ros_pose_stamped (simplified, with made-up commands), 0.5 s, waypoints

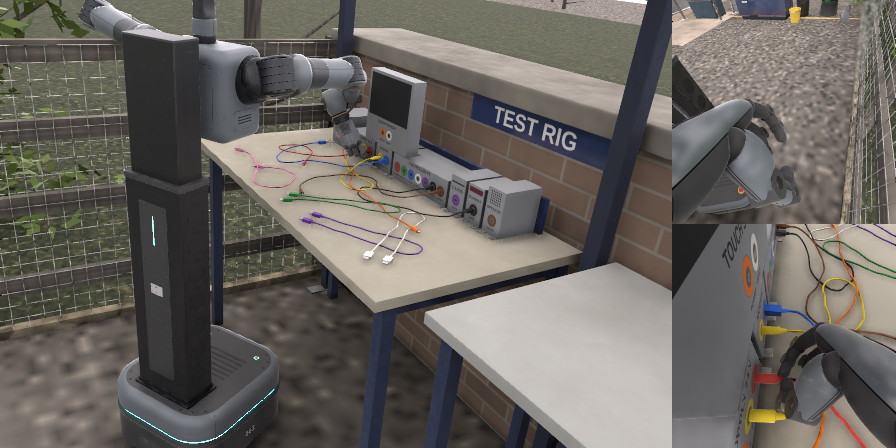R 656 -180 878, 54 -14 -83, -68 -66 -33, 0, tips 16 39 107, 25 54 108, 6 45 64, -13 42 57. L 278 439 992, 5 47 -88, 97 18 16, 18, tips 17 -22 108, 26 -71 109, 6 -44 74, -13 -41 66. Base. Camera -1252 -1207 1568, 79 46 -41, 53 -85 7
right_pose: {position: {x: 0.6562, y: -0.1800, z: 0.8781}, orientation: {x: -0.864, y: 0.409, z: -0.287, w: 0.055}}
right_gripper: {position: 0.0000}
right_thumb: {thumb_x: 0.0162, thumb_y: 0.0389, thumb_z: 0.1070}
right_index: {index_x: 0.0246, index_y: 0.0538, index_z: 0.1085}
right_middle: {middle_x: 0.0056, middle_y: 0.0446, middle_z: 0.0641}
right_ring: {ring_x: -0.0135, ring_y: 0.0421, ring_z: 0.0574}
left_pose: {position: {x: 0.2784, y: 0.4392, z: 0.9919}, orientation: {x: -0.606, y: -0.757, z: -0.207, w: 0.129}}
left_gripper: {position: 0.0183}
left_thumb: {thumb_x: 0.0172, thumb_y: -0.0224, thumb_z: 0.1076}
left_index: {index_x: 0.0261, index_y: -0.0707, index_z: 0.1090}
left_middle: {middle_x: 0.0056, middle_y: -0.0436, middle_z: 0.0745}
left_ring: {ring_x: -0.0131, ring_y: -0.0406, ring_z: 0.0665}
base: {forward: 0.0000, left: 0.0000, turn_left: 0.000}

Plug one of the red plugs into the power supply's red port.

right_pose: {position: {x: 0.6563, y: -0.1786, z: 0.8769}, orientation: {x: -0.866, y: 0.409, z: -0.280, w: 0.056}}
right_thumb: {thumb_x: 0.0176, thumb_y: 0.0345, thumb_z: 0.1069}
right_index: {index_x: 0.0250, index_y: 0.0576, index_z: 0.1080}
right_middle: {middle_x: 0.0056, middle_y: 0.0446, middle_z: 0.0701}
right_ring: {ring_x: -0.0135, ring_y: 0.0405, ring_z: 0.0631}
left_pose: {position: {x: 0.2813, y: 0.4383, z: 0.9915}, orientation: {x: -0.606, y: -0.757, z: -0.206, w: 0.131}}
left_gripper: {position: 0.0184}
left_thumb: {thumb_x: 0.0173, thumb_y: -0.0223, thumb_z: 0.1077}
left_index: {index_x: 0.0264, index_y: -0.0707, index_z: 0.1089}
left_middle: {middle_x: 0.0056, middle_y: -0.0440, middle_z: 0.0742}
left_ring: {ring_x: -0.0134, ring_y: -0.0407, ring_z: 0.0659}
base: {forward: 0.0004, left: 0.0000, turn_left: 0.000}
